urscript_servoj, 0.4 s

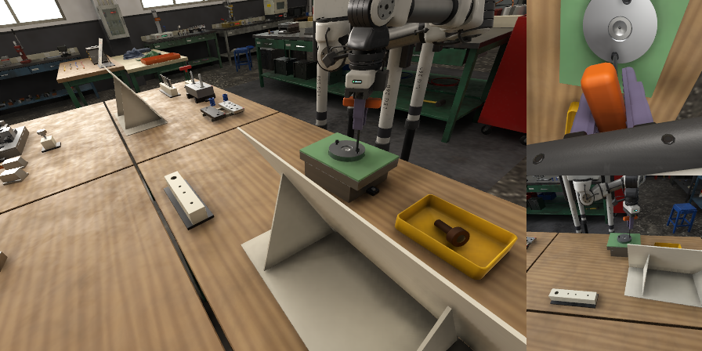R joints -105 102 75 118 -108 -98 -123, 531 283 175, 0 0 -100, -96 -30 0, 17. Torso joints 627. Base. Camera 1045 574 429, -49 -66 -56, -75 65 -11
servoj([-1.8362, 1.7766, 1.3029, 2.0645, -1.8774, -1.7047, -2.1481])
rq_move(215)
set_torso([0.627])
set_base([0.000, 0.000, 0.0000])

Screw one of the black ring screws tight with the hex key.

servoj([-1.8240, 1.7345, 1.2884, 2.0677, -1.8475, -1.7370, -1.3213])
rq_move(255)
set_base([0.000, 0.000, 0.0001])
